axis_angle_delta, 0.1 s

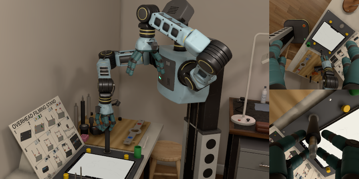R 408 -42 157, 0 0 -100, -40 92 0, 27, tips 19 -22 130, 19 21 131, -19 10 127, -19 -9 127. L 311 236 512, 0 0 -100, 100 0 0, 112, tips 19 66 131, 19 -66 131, -19 -66 131, -19 66 131. Base. Camera 753 1418 820, -31 -91 -29, -95 31 4

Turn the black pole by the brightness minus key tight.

right position: -0.6 0.8 0.0; rotation: 0.00 0.00 1.00 32.0; gripper: 3.9; thumb: -0.1 -0.6 0.1; index: 0.0 0.5 0.1; middle: 0.0 1.4 0.4; ring: 0.0 -1.5 0.4
left position: 0.0 0.0 0.0
base: 0.0 0.0 0.0
